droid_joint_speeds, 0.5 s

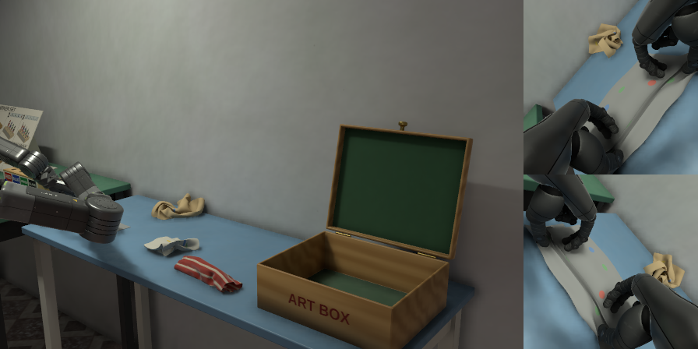R joints 76 33 -72 110 43 -77 53, 526 -58 19, -1 0 -100, 94 34 -1, 25, tips 15 27 124, 24 67 125, 6 67 125, -10 40 66, -21 39 59. L joints 109 38 -113 110 55 -52 68, 535 101 18, -1 1 -100, -94 34 1, 24, tips 15 -28 124, 24 -66 125, 6 -66 125, -10 -40 66, -21 -39 60. Torso joints 173. Base. Camera -429 -1535 615, 75 62 -25, 64 -77 -1

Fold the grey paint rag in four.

[-0.01, 0.02, 0.00, 0.03, -0.01, -0.01, 0.01, 0.85, 0.000, 0.005, 0.001, 0.000, -0.009, 0.001, 0.000, -0.009, 0.002, 0.000, 0.000, 0.002, -0.001, 0.002, 0.000, 0.00, 0.02, 0.00, 0.04, -0.02, -0.01, 0.02, 0.81, -0.002, 0.006, 0.004, 0.002, 0.001, 0.002, 0.002, 0.001, 0.002, 0.000, 0.000, 0.002, -0.001, 0.000, 0.001, 0.000, 0.000, 0.000, 0.000]
